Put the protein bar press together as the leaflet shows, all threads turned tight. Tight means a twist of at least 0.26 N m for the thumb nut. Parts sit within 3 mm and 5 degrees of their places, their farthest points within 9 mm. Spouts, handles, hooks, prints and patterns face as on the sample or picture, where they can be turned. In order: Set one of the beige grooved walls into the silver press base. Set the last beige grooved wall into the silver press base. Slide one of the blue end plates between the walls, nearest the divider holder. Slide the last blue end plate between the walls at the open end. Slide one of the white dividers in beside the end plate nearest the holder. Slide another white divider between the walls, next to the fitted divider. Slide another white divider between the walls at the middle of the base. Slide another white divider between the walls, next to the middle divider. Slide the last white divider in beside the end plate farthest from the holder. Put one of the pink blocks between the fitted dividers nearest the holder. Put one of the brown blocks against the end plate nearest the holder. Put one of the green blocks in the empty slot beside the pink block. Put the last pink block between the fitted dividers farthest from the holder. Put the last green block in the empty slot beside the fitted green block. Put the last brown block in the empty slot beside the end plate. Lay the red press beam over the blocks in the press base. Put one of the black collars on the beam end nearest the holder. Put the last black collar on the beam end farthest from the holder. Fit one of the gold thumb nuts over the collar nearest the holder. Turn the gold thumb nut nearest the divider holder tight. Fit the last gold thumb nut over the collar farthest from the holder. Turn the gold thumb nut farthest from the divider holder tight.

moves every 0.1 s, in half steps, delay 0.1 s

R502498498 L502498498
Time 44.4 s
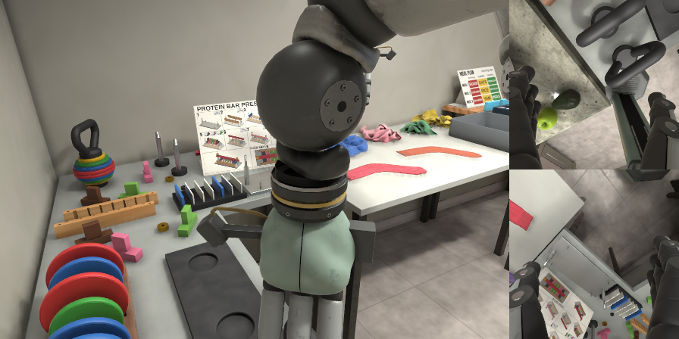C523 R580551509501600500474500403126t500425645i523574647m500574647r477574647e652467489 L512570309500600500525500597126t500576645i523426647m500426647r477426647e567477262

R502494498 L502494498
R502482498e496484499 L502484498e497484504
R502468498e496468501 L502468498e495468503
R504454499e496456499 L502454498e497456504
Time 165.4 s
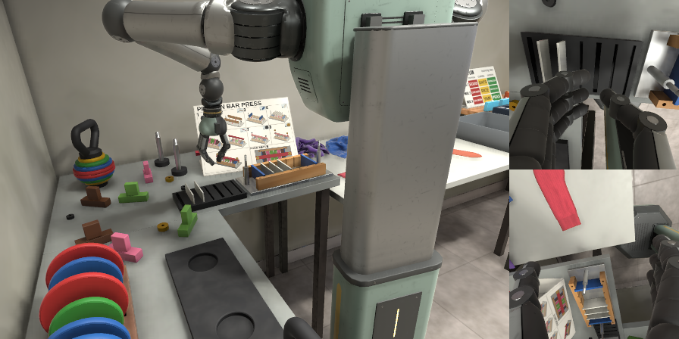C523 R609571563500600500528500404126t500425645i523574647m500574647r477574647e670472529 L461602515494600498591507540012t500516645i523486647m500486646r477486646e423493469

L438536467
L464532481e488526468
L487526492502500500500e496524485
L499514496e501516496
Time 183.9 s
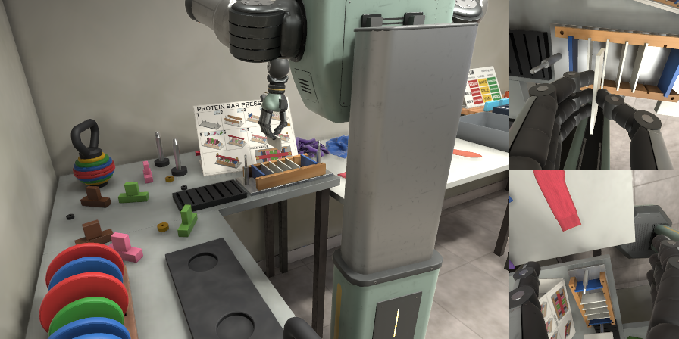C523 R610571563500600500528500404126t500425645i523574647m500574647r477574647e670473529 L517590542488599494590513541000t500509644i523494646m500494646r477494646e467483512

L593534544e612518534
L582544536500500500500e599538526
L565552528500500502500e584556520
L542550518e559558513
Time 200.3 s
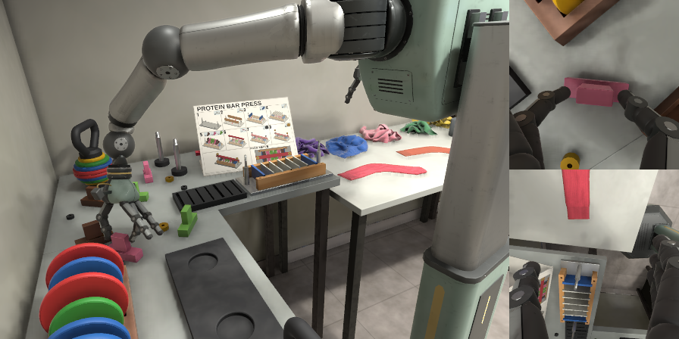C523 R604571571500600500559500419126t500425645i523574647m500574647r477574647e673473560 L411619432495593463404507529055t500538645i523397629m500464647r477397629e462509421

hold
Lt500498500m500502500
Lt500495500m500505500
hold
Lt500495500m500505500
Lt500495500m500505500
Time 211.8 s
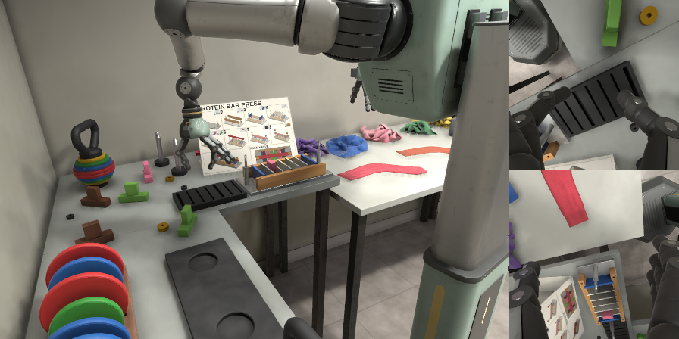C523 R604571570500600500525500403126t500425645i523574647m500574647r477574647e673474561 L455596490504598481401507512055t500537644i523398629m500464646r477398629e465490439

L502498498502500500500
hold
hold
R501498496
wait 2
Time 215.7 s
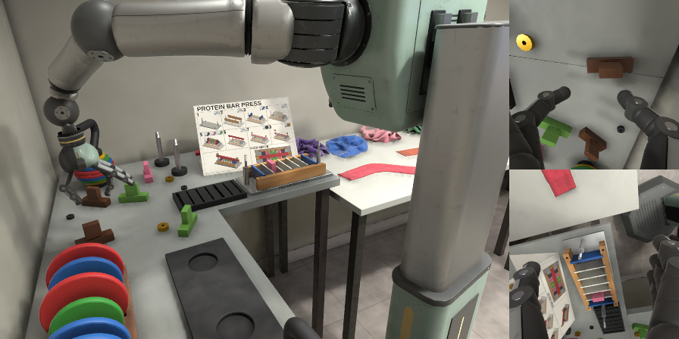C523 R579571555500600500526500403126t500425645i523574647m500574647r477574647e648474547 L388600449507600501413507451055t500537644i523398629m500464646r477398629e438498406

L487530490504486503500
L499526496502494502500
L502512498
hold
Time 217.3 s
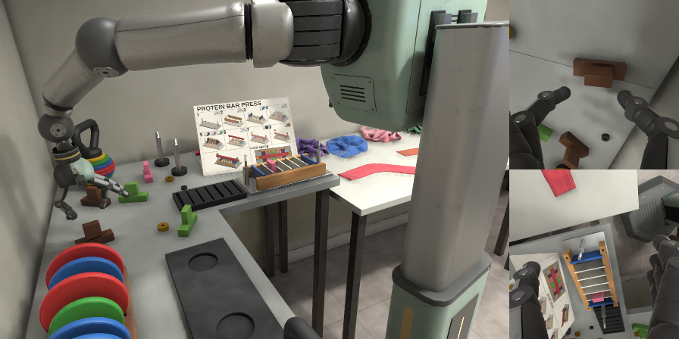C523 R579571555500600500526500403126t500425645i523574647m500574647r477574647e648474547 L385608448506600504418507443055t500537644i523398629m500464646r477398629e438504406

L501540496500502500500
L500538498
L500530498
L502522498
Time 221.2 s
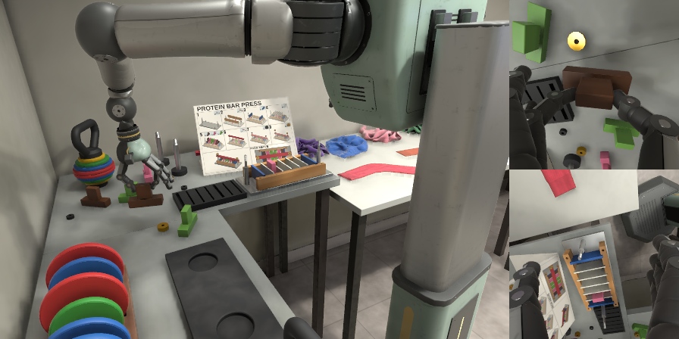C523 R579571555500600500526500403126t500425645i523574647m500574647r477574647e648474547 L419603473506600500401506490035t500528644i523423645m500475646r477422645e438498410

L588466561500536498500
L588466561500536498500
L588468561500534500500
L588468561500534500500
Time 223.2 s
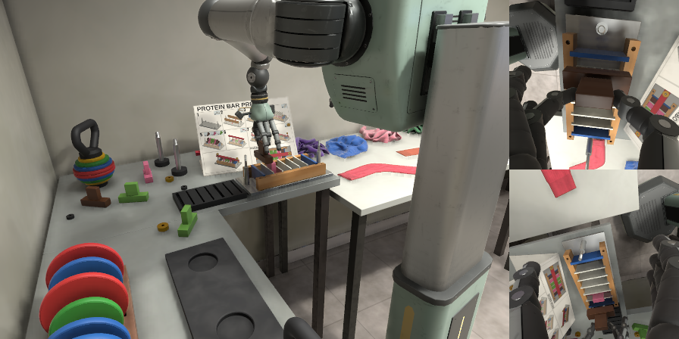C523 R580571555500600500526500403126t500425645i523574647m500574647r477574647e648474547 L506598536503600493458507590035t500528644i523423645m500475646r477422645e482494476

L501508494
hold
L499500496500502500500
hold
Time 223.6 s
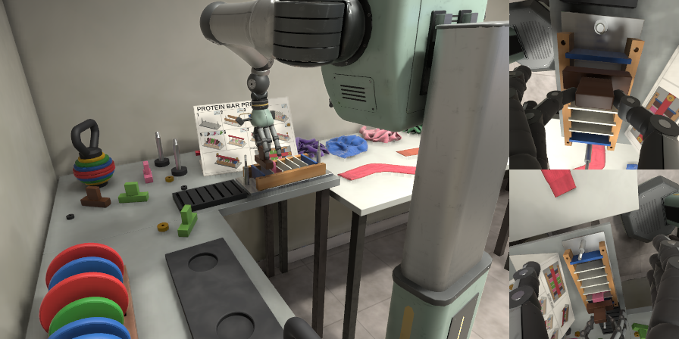C523 R579571555500600500526500403126t500425645i523574647m500574647r477574647e648474547 L506601536503600494458507590035t500528644i523423645m500475646r477422645e482496476

L498496498500500500500
hold
L497500493
L495506491500500498500
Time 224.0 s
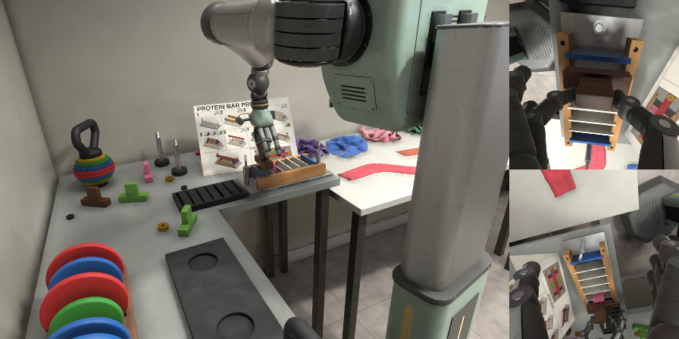C523 R579571555500600500526500403126t500425645i523574647m500574647r477574647e648474547 L506601536503600494459507591035t500528644i523423645m500475646r477422645e482496476

L491512491
L491514493502500498500
L495514495
L499512496
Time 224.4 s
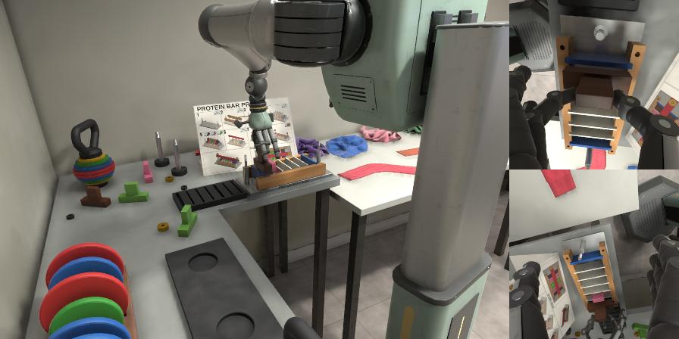C523 R579571555500600500526500403126t500425645i523574647m500574647r477574647e648474547 L504604535504600494459507591035t500528644i523423645m500475646r477422645e480498475

L501518496
L501530496
L501536496
L498536498
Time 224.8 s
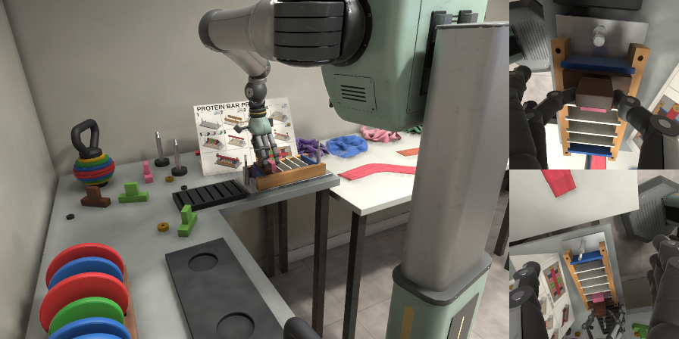C523 R580571555500600500526500403126t500425645i523574647m500574647r477574647e648474547 L504609535504600494459507591035t500528644i523423645m500475646r477422645e481501476

L499532496
L499522496
L501512496
hold
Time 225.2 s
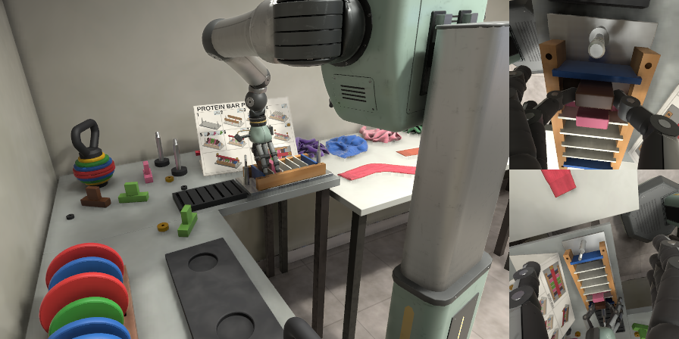C523 R579571555500600500526500403126t500425645i523574647m500574647r477574647e648474547 L504616535504600494459507591035t500528644i523423645m500475646r477422645e482506476

Lt500483495m500526491
Lt500499500m500501500
Lt500501500m500500501
Lm500500499
Lt500501500m500500499
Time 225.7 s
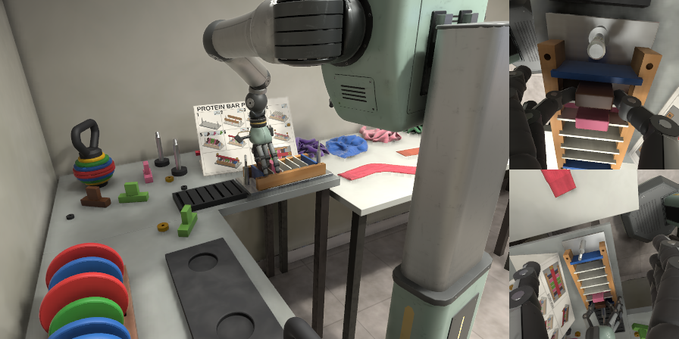C523 R580571555500600500526500403126t500425645i523574647m500574647r477574647e648474547 L504617535504600494459507591039t500530644i523423645m500473647r477422645e482506476

Li500498499m500499500r500498499
Lt500505500i500497499m500495500r500497499
Lt500508500i500486493m500492500r500487493
Li500483491m500494500r500484490
Lt500503500i500484490r500484489
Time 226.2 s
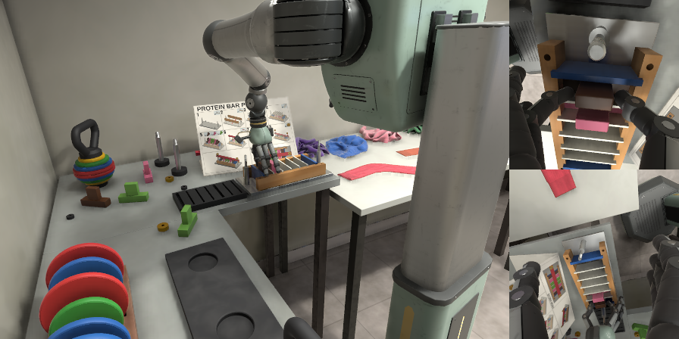C523 R579571555500600500526500403126t500425645i523574647m500574647r477574647e648474547 L504617535504600494459507591050t500535644i523414641m500467646r477414642e482506476

Li500489492r500488491
Li500495496r500492493
Li500496497r500495496
Li500496496
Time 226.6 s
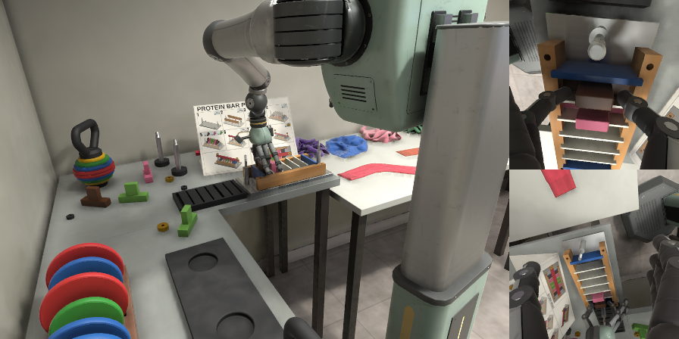C523 R579571555500600500526500403126t500425645i523574647m500574647r477574647e648474547 L504617535504600494459507591053t500537644i523401632m500466646r477400631e482506476

Lr500498499
Li500496496
Li500498498
hold
L499500496t500500501
L497500495
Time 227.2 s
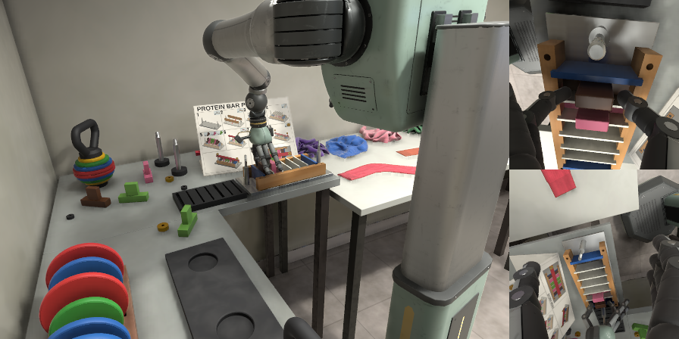C523 R579571555500600500526500403126t500425645i523574647m500574647r477574647e648474547 L504617535504600494459507591053t500537644i523402633m500466646r477398630e482506476

Li500497498
hold
L499498496i500496496
Li500497497
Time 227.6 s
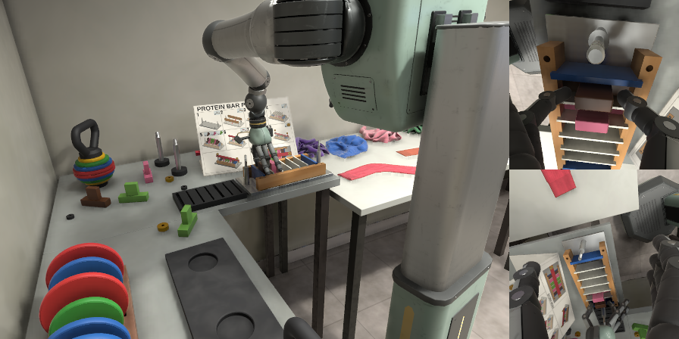C523 R579571555500600500526500403126t500425645i523574647m500574647r477574647e648474547 L504617534504600494459507591053t500537645i523400632m500466646r477398630e482506476

R499498496 L499496496
R493498491500496500500 L500486498
R486496486500492500500 L497474495t500501500m500498501
R473494478500488500500 L478458487
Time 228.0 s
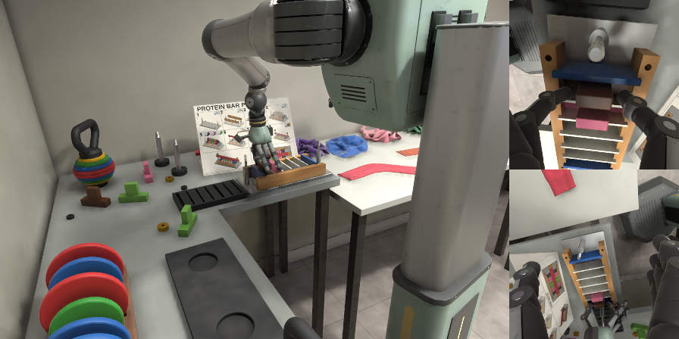C523 R579571554500600499528499404126t500425645i523574647m500574647r477574647e648474547 L504615535504600495459507591054t500537645i523398629m500466646r477398630e482506476

R460494470500482500500 L453448475
R447494460502474500500 L431448462500504500500
R442494455502470500500 L423458448500508500500
R451498461500472500500e445484506 L422470436500512500500
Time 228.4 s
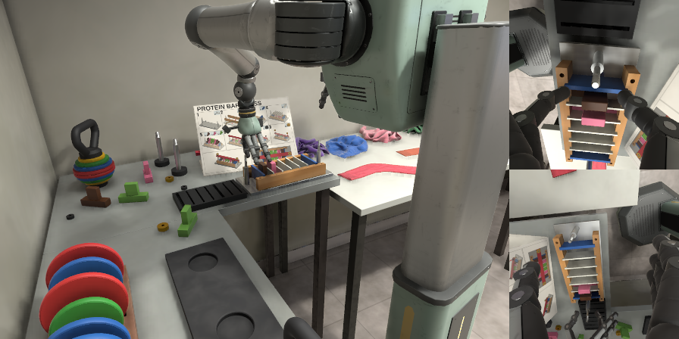C523 R570570548500600500542500409126t500425645i523574647m500574647r477574647e640472548 L493605529504600495460506592056t500538645i523398629m500464647r477398630e473498470

R464502471500476500500 L428478425498516500500
R480504483500482500500 L435484418498518500500e446466440
R493504491500490502500 L442488413500520500500e447472434
R499500496500496502500 L444488411500522502500
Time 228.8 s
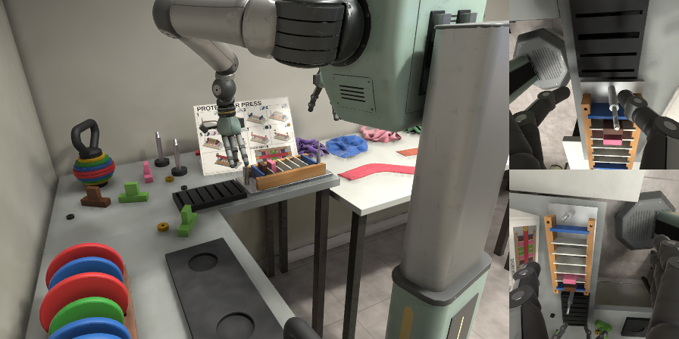C523 R563571543500600500556500417126t500425645i523574647m500574647r477574647e631469549 L477601513503600494472507596056t500538645i523398629m500464647r477398630e460490457

R501498496500498500500 L444492409500522502500
L446494409500522500500e455494423
L445496407500522500500e456504415
L446496409500522500500e459514409
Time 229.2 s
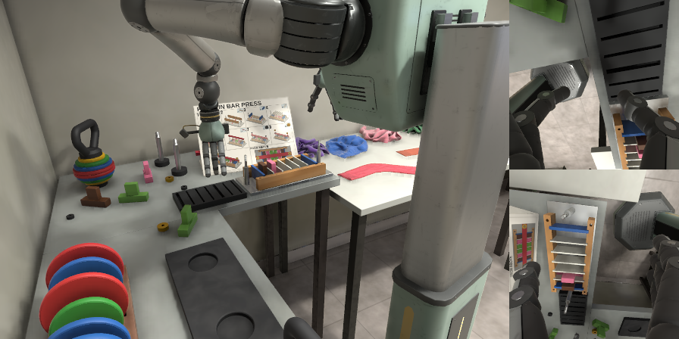C523 R563571542500600500558500418126t500425645i523574647m500574647r477574647e630469549 L466599493502600494488506599056t500538645i523398629m500464647r477398630e448487439

L447498407498522502500e464516410
R502498498 L446500409500520502500
L450506412500520502500e478516412
L457518421500516502500e483530421
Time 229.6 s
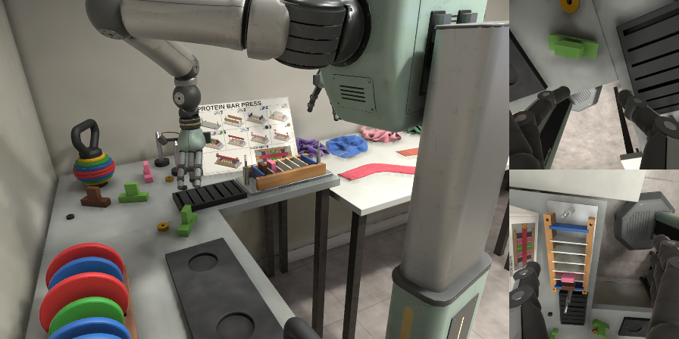C523 R562571542500600500558500418126t500425645i523574647m500574647r477574647e630470549 L454600473500600494505506600056t500538645i523398629m500464647r477398630e441489418

L466530441500512500500
L479534465
L494528489e498522498
L502514500
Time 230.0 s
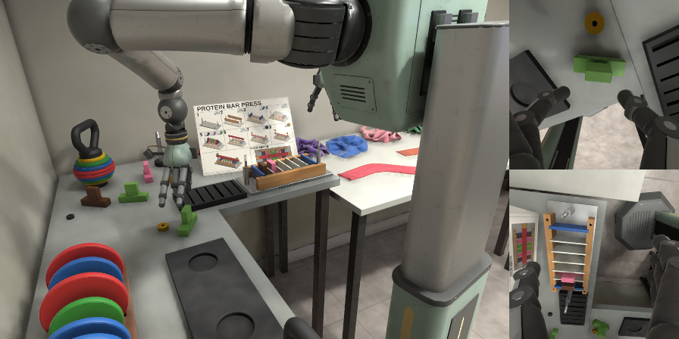C523 R562571542500600500558500418126t500425645i523574647m500574647r477574647e630470549 L447606462500600494512506599056t500538645i523398629m500464647r477398630e438494405

hold
L504496499500500502500
hold
hold
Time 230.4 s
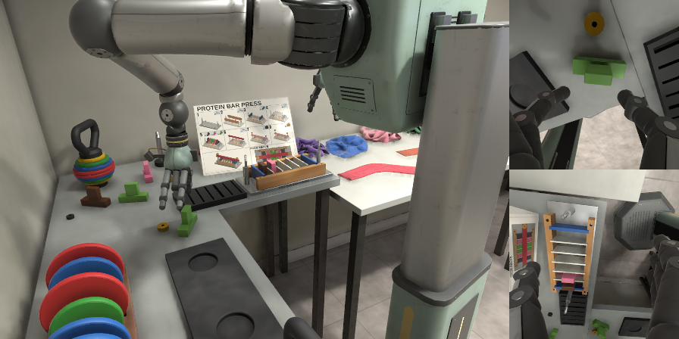C523 R562571542500600500558500418126t500425645i523574647m500574647r477574647e630470549 L447607462499600493512507599056t500538645i523398629m500464647r477398630e438496405

hold
hold
R500500500 L502498502
L504498503
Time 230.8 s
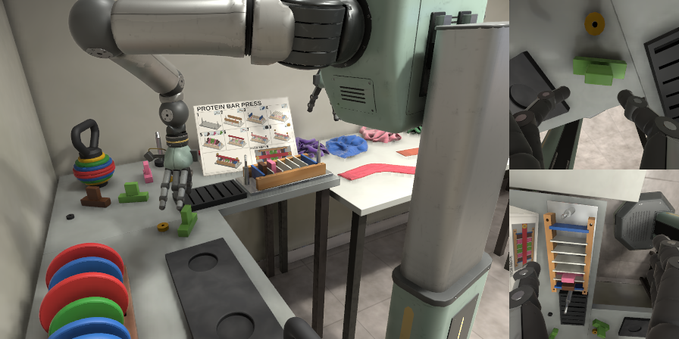C523 R562571542500600500558500418126t500425645i523574647m500574647r477574647e630470549 L447607462499600493512507599056t500538645i523398629m500464647r477398630e438496405

hold
hold
hold
L502508498
L500520500
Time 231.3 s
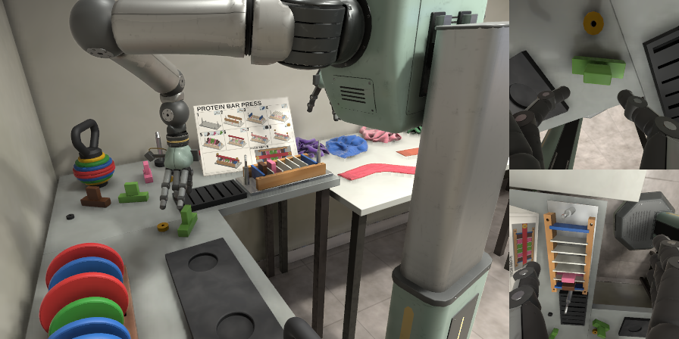C523 R562571543500600500558500418126t500425645i523574647m500574647r477574647e630470549 L448607463499600493512507599056t500538645i523398629m500464647r477398630e438496406

L498532500e500526512
L498540500500500502500e498536512
L500538500e500532514
L500530500
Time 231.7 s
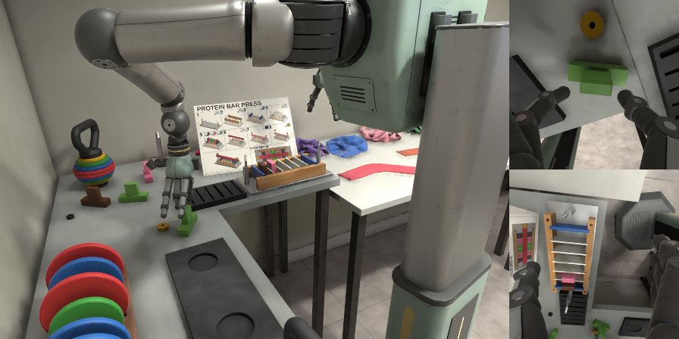C523 R562571543500600500558500418126t500425645i523574647m500574647r477574647e630470549 L447615463498600492512508599056t500538645i523398629m500464647r477398630e438501407

L500524498
L502518498
L502510498
hold
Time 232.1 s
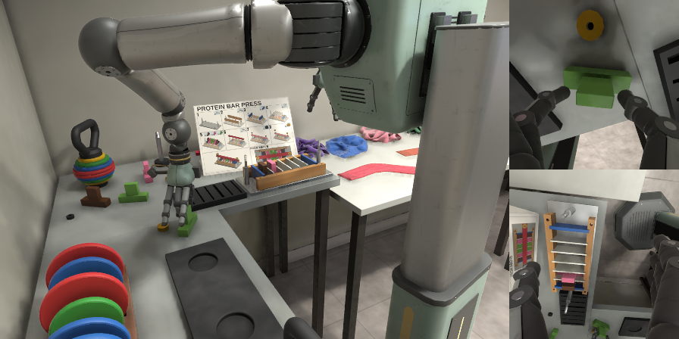C523 R562571543500600500558500418126t500425645i523574647m500574647r477574647e630470549 L447620463498600493512507599056t500538645i523398629m500464647r477398630e438504409

hold
Lt500498500m500502500
Lt500495500m500505500
Lm500505500
Lt500495500m500505500
Lt500495500m500506500
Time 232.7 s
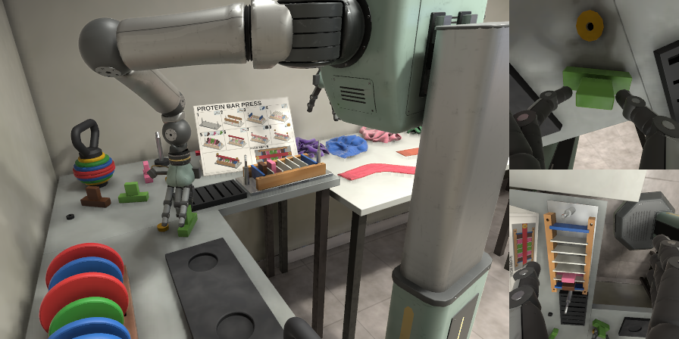C523 R562571543500600500558500418126t500425645i523574647m500574647r477574647e630470549 L447620463498600493512507599050t500535645i523398629m500467647r477398630e438505409

Lt500494500m500506500
Lt500494500m500506500
Lt500494500m500506500
Lt500488497i500502502m500519494r500501501
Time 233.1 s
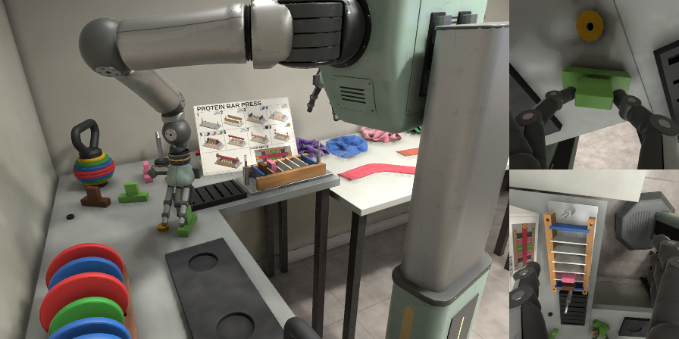C523 R562571543500600500558500418126t500425645i523574647m500574647r477574647e630470549 L447620463498600493512507599039t500529646i523398629m500472647r477398630e438505409

Lt500476491i500505505m500537483r500504503
Lt500467484i500506505m500548471r500507506
Li500506505m500547473r500506505
Lt500467485i500506505m500548472r500506505
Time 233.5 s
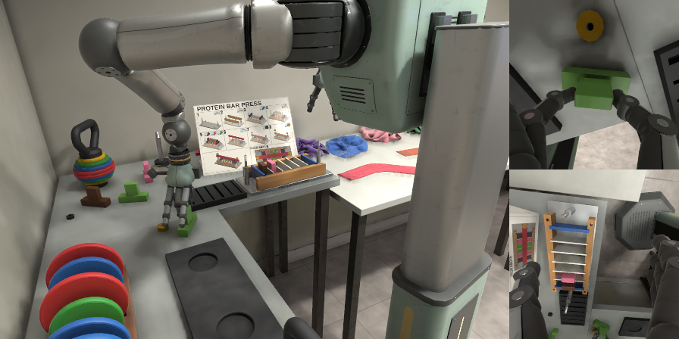C523 R562571543500600500558500418126t500425645i523574647m500574647r477574647e630470549 L447620463498600493512507599035t500527645i523403634m500474646r477403634e438505409

Li500507505r500507505
Li500507505
hold
Li500505503r500504502
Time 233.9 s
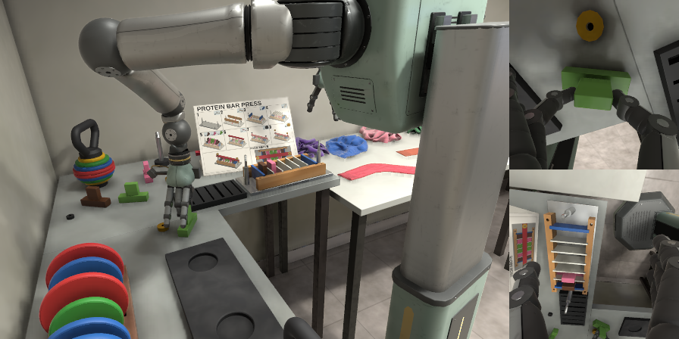C523 R562571543500600500558500418126t500425645i523574647m500574647r477574647e630470549 L447620463498600493512507599035t500527645i523410639m500474646r477410639e438505409

R506500501 L502492498
R511500506500498500500 L502480498r500504503
R523498511500494500500 L514464504500498500500i500503502r500505503
R534498519500492500500 L530452514500494500500i500503502r500504502
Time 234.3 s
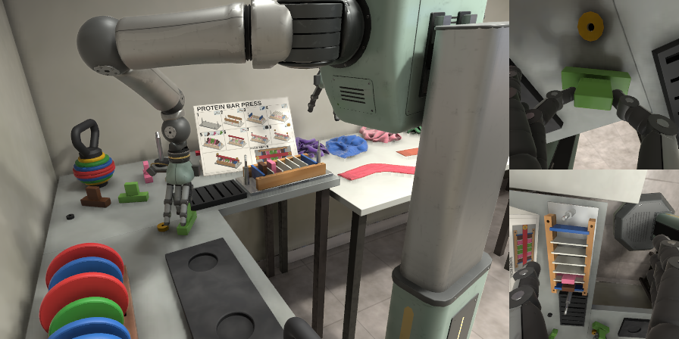C523 R563572544500600500559500419126t500425645i523574647m500574647r477574647e631470549 L447618463498600493512507599035t500527645i523414642m500474646r477413641e438504408

R545498527500490500500 L551446528498488500500r500499499
R546500529500490500500 L569450538498482500500i500501500r500500499
R541500526500492500500e533502495 L582456546500476500500i500499499r500502501
R528500516 L588462549500474500500i500500499r500504502
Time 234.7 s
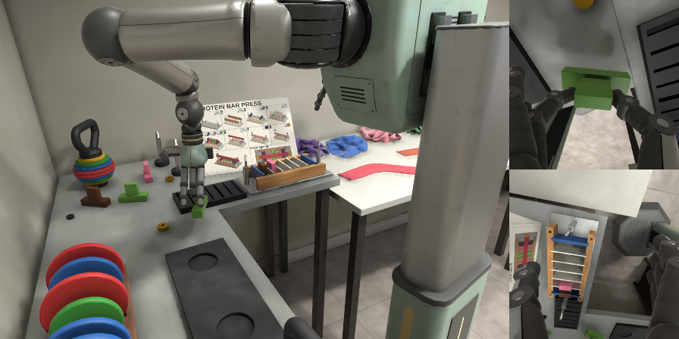C523 R572572549500600499564500423126t500425645i523574647m500574647r477574647e640472548 L459607470499600493501507600035t500527645i523417643m500474646r477416642e439500413

R513498506502498500500 L586470547500474498500i500502501r500505502
L586474547500474498500e525492576
R500498498 L586474547500472500500i500504502e532472585
L588474549500470500500e538474586
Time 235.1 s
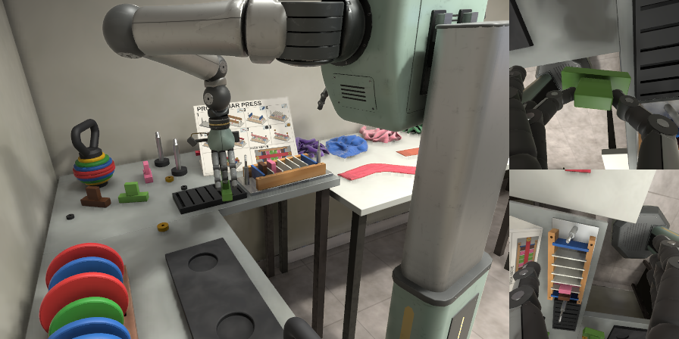C523 R574571551500600500565500424126t500425645i523574647m500574647r477574647e643472548 L478601481501600493481507598035t500527645i523418644m500474646r477422645e442498427

L590476549500470498500e543480581
L590476549500470498500e545476577
L588478547500470498500e552486576
R501498496 L586480547500470500500
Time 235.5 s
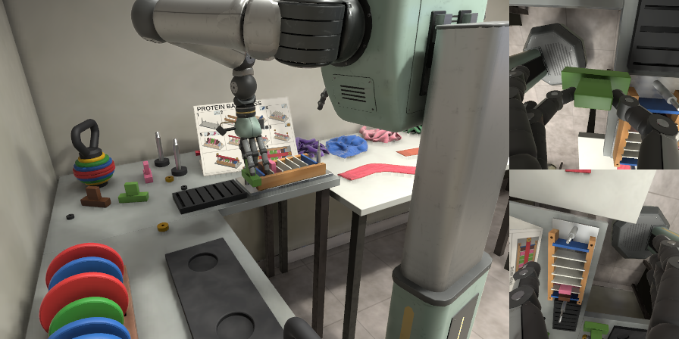C523 R575572552500600500565500424126t500425645i523574647m500574647r477574647e643472548 L497596493502600493460507591035t500527645i523421645m500474646r477422645e451492445

L579482542500472500500e548494561
L564484535500476498500e545480549
L549488525500482498500e539486538
L532492515500488500500e523496524
